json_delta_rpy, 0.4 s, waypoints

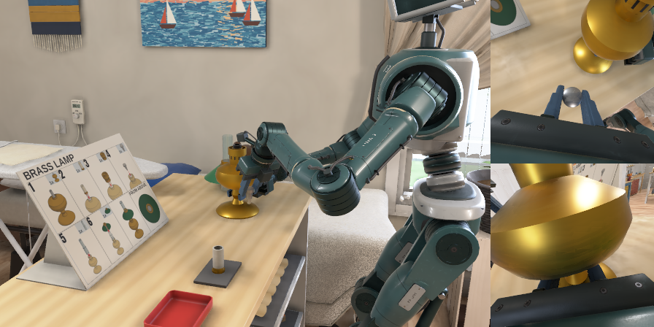R 556 9 58, 45 87 -17, 89 -46 0, 38. L 475 145 126, 39 -33 -86, -64 -77 0, 30. Base. Camera 117 1373 566, 28 -92 -27, -96 -29 0

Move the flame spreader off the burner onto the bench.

{"right": {"rotation": {"roll": 0.0, "pitch": 0.1, "yaw": 0.0}, "grip": 0.26}, "left": {"position": {"x": -6.3, "y": 11.1, "z": -64.0}, "rotation": {"roll": 0.1, "pitch": 0.0, "yaw": 0.0}, "grip": 0.23}, "base": {"forward": 0.0, "left": 0.1, "turn_left": 0.0}}
